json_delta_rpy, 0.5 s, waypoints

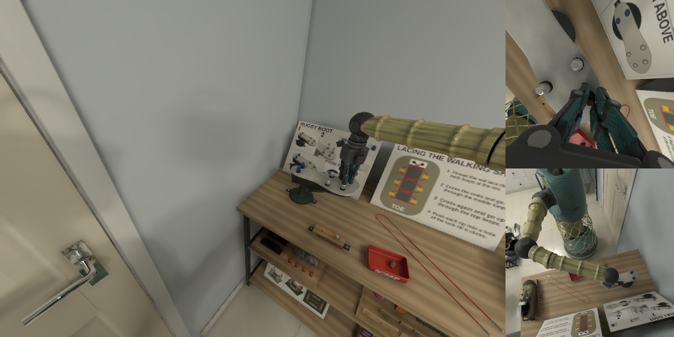R 885 -115 178, 0 -1 -100, 45 -89 1, 13. Camera 135 28 672, 78 28 -56, 34 -94 0

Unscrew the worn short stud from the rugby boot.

{"arm": {"position": {"x": 0.0, "y": -0.3, "z": -0.3}, "rotation": {"roll": 0.2, "pitch": 0.0, "yaw": 1.9}, "grip": 0.24}}
